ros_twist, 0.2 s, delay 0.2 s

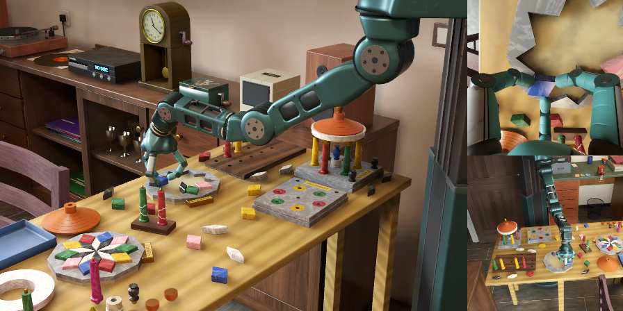R 610 -303 869, 0 0 -100, -69 72 0, 36, tips 0 -27 136, 22 13 136, -23 13 136. Base. Camera 326 1380 1615, 4 -93 -37, -100 -5 0

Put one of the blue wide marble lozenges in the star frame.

twist: {linear: {x: 0.007, y: -0.002, z: -0.016}, angular: {x: 0.00, y: 0.00, z: 0.00}}
gripper: {position: 0.021}
thumb: {thumb_x: 0.000, thumb_y: 0.000, thumb_z: 0.000}
index: {index_x: 0.000, index_y: 0.000, index_z: 0.000}
middle: {middle_x: 0.000, middle_y: 0.000, middle_z: 0.000}
cmd_vel: {linear: {x: 0.000, y: 0.000}, angular: {z: 0.00}}
